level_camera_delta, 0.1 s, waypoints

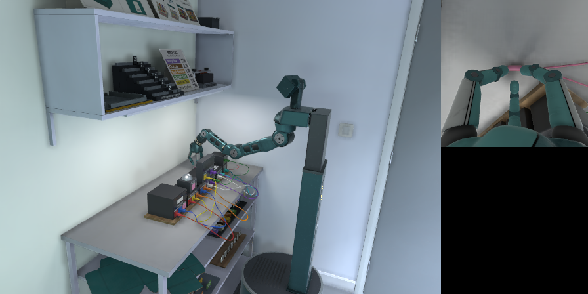R -143 796 2133, 0 100 1, 96 1 -29, 27, tips 0 -22 152, 18 11 152, -19 11 153. Base. Camera 1671, 1 30 95, 100 -4 0

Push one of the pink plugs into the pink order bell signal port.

R500510505498498500501t500499501i500500500m500500500 B500500500
